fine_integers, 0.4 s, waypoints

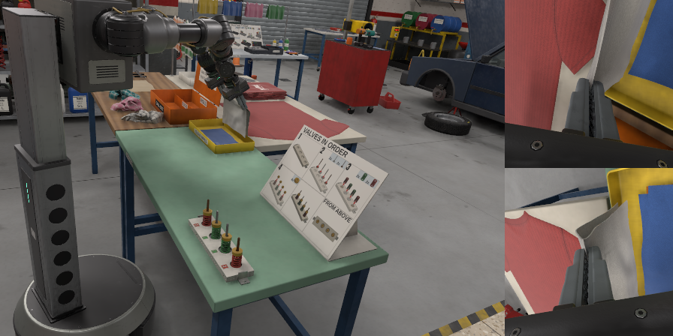R 727 -78 194, 51 -13 -85, -82 21 -53, 2. L 777 117 193, 51 -13 -85, -82 22 -53, 3. Base. Camera -495 -1384 697, 65 64 -41, 73 -67 11
72732,-7768,19417,-16771,21631,-6188,237,77656,11716,19273,-16725,21670,-6166,259,0,0,0

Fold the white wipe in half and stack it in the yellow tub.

73227,-7923,17198,-16755,21614,-6205,0,78254,11557,17069,-16716,21642,-6177,401,-1,0,1
